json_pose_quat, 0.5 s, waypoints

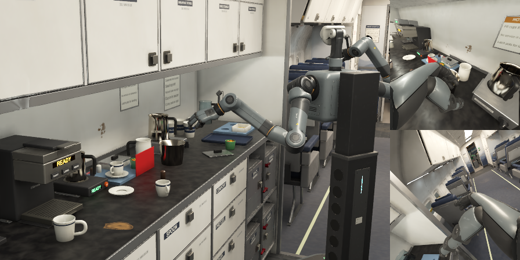R 371 -298 463, 81 43 -40, 46 -89 -2, 96, tips 17 -13 122, 29 106 123, 6 107 125, -18 107 121. L 302 670 172, 67 9 -74, 8 -100 -4, 35, tips 17 -21 124, 26 -72 125, 6 -72 124, -13 -40 67. Base. Camera -1722 1887 664, 84 -50 -21, -51 -86 0
{"right": {"position": [0.371, -0.298, 0.463], "rotation": [0.139, -0.814, -0.191, -0.530], "gripper": 0.096, "thumb": [0.017, -0.013, 0.122], "index": [0.029, 0.106, 0.123], "middle": [0.006, 0.107, 0.125], "ring": [-0.018, 0.107, 0.121]}, "left": {"position": [0.302, 0.670, 0.172], "rotation": [0.033, -0.931, -0.033, -0.362], "gripper": 0.035, "thumb": [0.017, -0.021, 0.124], "index": [0.026, -0.072, 0.125], "middle": [0.006, -0.072, 0.124], "ring": [-0.013, -0.040, 0.067]}, "base": [0.000, 0.000, 0.000]}

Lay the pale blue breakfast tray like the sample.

{"right": {"position": [0.371, -0.298, 0.462]}, "left": {"position": [0.160, 0.796, 0.170], "rotation": [0.074, -0.920, -0.166, -0.348], "index": [0.025, -0.072, 0.125], "middle": [0.006, -0.073, 0.125], "ring": [-0.013, -0.040, 0.066]}}
